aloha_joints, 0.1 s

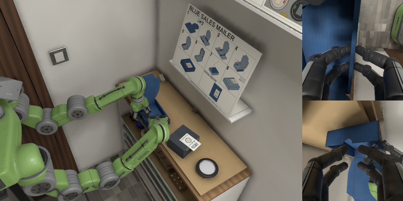R joints 6 27 37 67 89 -123 -96, 679 -83 948, 40 68 -62, -88 47 -7, 15, tips 19 -14 147, 18 17 147, -18 17 147, -18 -17 146. L joints -18 40 61 14 52 -139 70, 640 22 898, 10 0 -100, -100 2 -10, 3, tips 19 11 143, 18 -8 143, -18 -10 144, -18 8 143. Torso joints 537. Base. Camera 189 -841 2050, 35 59 -73, 86 -51 0
[-0.316, 0.690, 1.056, 0.243, 0.900, -2.426, 1.216, 0.02, 0.019, 0.011, 0.143, 0.018, -0.008, 0.143, -0.018, -0.010, 0.144, -0.018, 0.008, 0.143, 0.108, 0.473, 0.642, 1.175, 1.551, -2.144, -1.682, 0.12, 0.019, -0.014, 0.147, 0.018, 0.017, 0.147, -0.018, 0.017, 0.147, -0.018, -0.017, 0.146, 0.537, 0.000, 0.000, 0.000]

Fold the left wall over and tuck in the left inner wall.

[-0.312, 0.735, 0.992, 0.252, 0.868, -2.393, 1.195, 0.00, 0.019, 0.010, 0.142, 0.018, -0.006, 0.142, -0.018, -0.006, 0.142, -0.018, 0.003, 0.140, 0.144, 0.385, 0.613, 1.240, 1.647, -1.991, -1.755, 0.04, 0.019, -0.008, 0.147, 0.018, 0.012, 0.147, -0.018, 0.012, 0.147, -0.018, -0.012, 0.146, 0.538, 0.000, 0.000, 0.000]
